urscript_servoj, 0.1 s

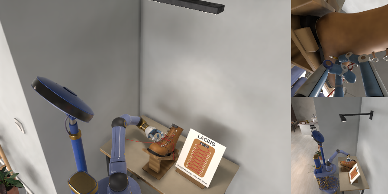R joints -45 56 -27 80 -44 100 130, 509 12 952, -15 -98 -11, 1 -11 99, 12, tips 0 27 98, 6 3 134, -9 3 135. Torso joints 439. Base. Camera -517 -618 2174, 65 50 -57, 62 -78 2
servoj([-0.7807, 0.9780, -0.4739, 1.3982, -0.7714, 1.7413, 2.2735])
rq_move(233)
set_thumb([0.000, 0.027, 0.098])
set_index([0.006, 0.003, 0.134])
set_middle([-0.009, 0.003, 0.135])
set_torso([0.439])
set_base([0.000, 0.000, 0.0000])

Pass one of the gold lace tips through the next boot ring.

servoj([-0.7864, 0.9776, -0.4736, 1.3835, -0.7705, 1.7556, 2.2645])
rq_move(239)
set_thumb([0.000, 0.027, 0.099])
set_index([0.002, 0.003, 0.133])
set_middle([-0.007, 0.002, 0.133])
set_base([0.000, 0.000, 0.0005])
